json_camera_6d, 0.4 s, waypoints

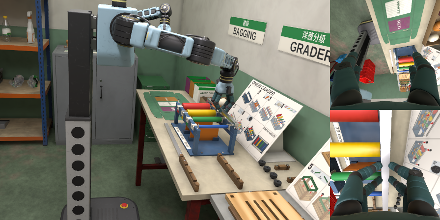R 272 -7 1413, -9 93 35, 97 0 24, 11, tips 19 -13 130, 19 15 131, -19 14 131, -19 -13 130. L -14 -363 1711, -9 99 -5, 100 9 3, 112, tips 19 66 131, 19 -66 131, -19 -66 131, -19 66 131. Base. Camera 620, 10 -93 -35
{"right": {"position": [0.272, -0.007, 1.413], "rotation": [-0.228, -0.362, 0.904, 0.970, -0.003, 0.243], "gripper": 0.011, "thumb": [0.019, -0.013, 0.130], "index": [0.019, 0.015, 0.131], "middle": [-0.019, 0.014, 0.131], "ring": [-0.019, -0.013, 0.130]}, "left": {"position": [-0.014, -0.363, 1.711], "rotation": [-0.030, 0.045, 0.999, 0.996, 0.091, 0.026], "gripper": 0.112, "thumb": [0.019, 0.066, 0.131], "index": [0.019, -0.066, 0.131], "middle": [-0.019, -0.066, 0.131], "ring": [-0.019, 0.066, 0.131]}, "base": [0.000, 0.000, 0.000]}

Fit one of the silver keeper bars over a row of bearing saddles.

{"right": {"position": [0.270, 0.002, 1.416], "rotation": [-0.228, -0.362, 0.904, 0.970, -0.003, 0.243], "gripper": 0.000, "thumb": [0.019, 0.010, 0.118], "index": [0.019, -0.023, 0.106], "middle": [-0.019, -0.024, 0.106], "ring": [-0.019, 0.023, 0.106]}, "left": {"position": [-0.014, -0.363, 1.711], "rotation": [-0.030, 0.044, 0.999, 0.996, 0.090, 0.026], "gripper": 0.112, "thumb": [0.019, 0.066, 0.131], "index": [0.019, -0.066, 0.131], "middle": [-0.019, -0.066, 0.131], "ring": [-0.019, 0.066, 0.131]}, "base": [0.000, 0.000, 0.000]}
